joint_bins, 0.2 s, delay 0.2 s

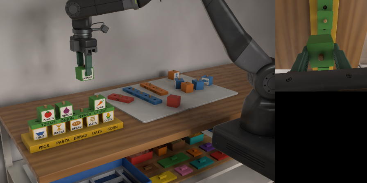R joints -51 48 53 0 80 136, 504 451 237, 0 -1 -100, -100 -10 0, 43. Torso joints 531. Base. Camera -518 902 541, 79 -52 -33, -55 -83 1

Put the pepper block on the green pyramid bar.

127 136 135 128 113 129 77 128 128 128 128
